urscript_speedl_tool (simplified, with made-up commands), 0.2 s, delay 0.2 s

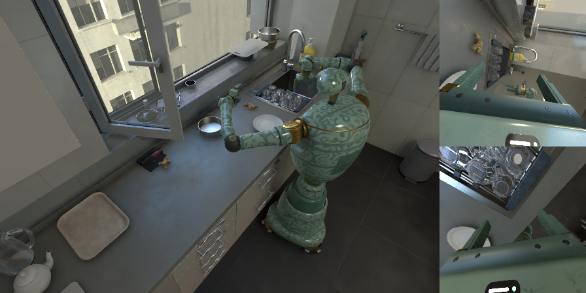R 571 963 1537, 1 100 -2, 100 -1 9, 101. L 95 869 1357, 40 24 88, 20 -96 17, 110. Base. Camera 1137, -2 71 71, 100 3 0

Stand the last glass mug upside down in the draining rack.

halt
